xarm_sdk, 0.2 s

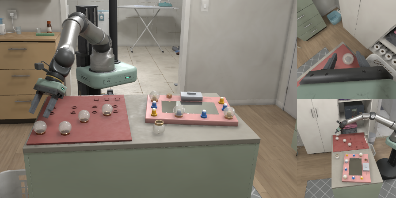R 598 -606 93, 23 -60 -77, -94 -35 0, 62. Base. Camera 1679 -989 563, -72 60 -35, 63 78 3
arm.set_servo_cartesian([597.9, -606.5, 93.3, -179.9, -39.6, -69.3])
arm.set_gripper_position(476)
base.move(0.0, 0.0, 0.0)

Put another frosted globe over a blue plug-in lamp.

arm.set_servo_cartesian([596.1, -609.6, 84.2, -179.9, -39.8, -69.3])
